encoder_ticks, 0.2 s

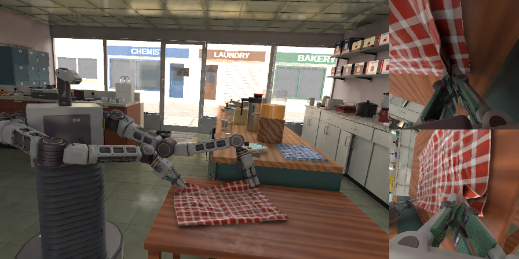R joints 80 -23 -97 65 -149 52 160, 534 433 791, 63 53 -56, -42 -37 -83, 2. L joints 57 36 24 43 10 -80 -153, 689 779 787, 48 14 -87, -84 37 -40, 2. Torso joints 158. Camera 1437 -129 1295, -80 56 -21, 56 83 5
2960,1785,941,2786,357,2644,3865,2,2699,2461,2318,2535,2166,1141,312,2,158

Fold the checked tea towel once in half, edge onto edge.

2932,1786,964,2786,328,2654,3846,0,2703,2464,2318,2526,2166,1140,307,0,158
